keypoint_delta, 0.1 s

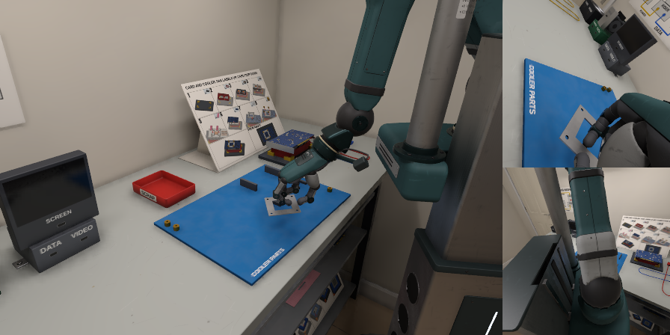R 104 406 653, -2 100 7, -99 -1 -11, 4, tips 18 33 106, 18 60 108, 7 45 63. Base. Camera 478, 1 43 90, 100 -2 0

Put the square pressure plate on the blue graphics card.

R486472515495500501504500503t500502498i501493497m500500500 B500500500
